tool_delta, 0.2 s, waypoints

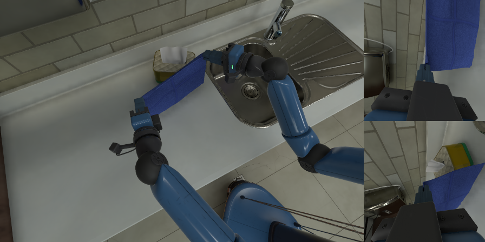R 93 473 445, -79 31 54, 26 95 -17, 2. L -127 473 253, -28 31 91, 9 95 -29, 2. Camera 698, 1 93 38, 100 -1 0

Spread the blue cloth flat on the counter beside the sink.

R500500499500500500498 L501500500500500500498
